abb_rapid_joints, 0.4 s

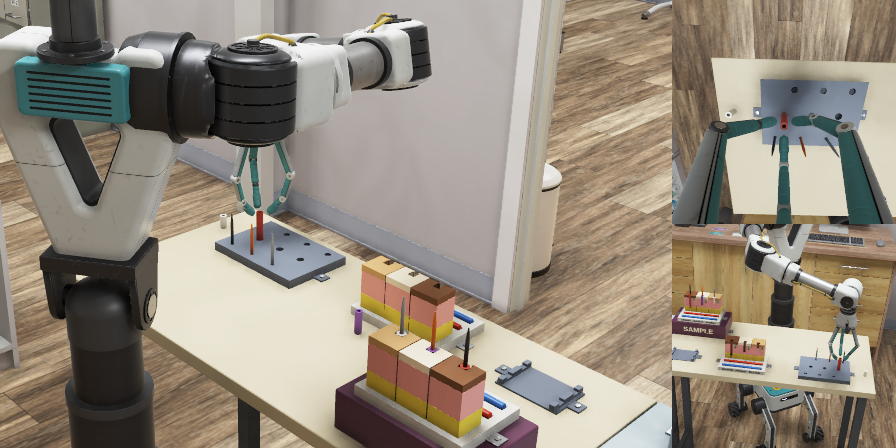R joints 85 24 -102 69 -89 76 18, 604 -62 85, 0 0 -100, -89 -46 0, 27, tips 0 -20 200, 17 10 199, -17 10 199. Torso joints 464. Base. Camera -1150 -524 902, 89 16 -42, 19 -98 3
MoveAbsJ [85.3,24.0,-101.7,69.2,-89.4,75.5,18.4], vmax, fine, tool0;
g_MoveTo 26.9;
Set_thumb [0.0,-19.6,199.7];
Set_index [17.3,10.0,199.3];
Set_middle [-17.3,9.9,199.4];
Set_torso [464.3];
Set_base [0.0,0.0,0.0];

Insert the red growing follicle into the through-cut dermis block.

MoveAbsJ [84.6,23.8,-101.9,68.7,-89.7,74.9,18.3], vmax, fine, tool0;
g_MoveTo 17.3;
Set_thumb [0.0,-13.6,199.7];
Set_index [13.2,7.9,199.3];
Set_middle [-13.3,7.9,199.4];
Set_base [0.0,0.1,0.0];
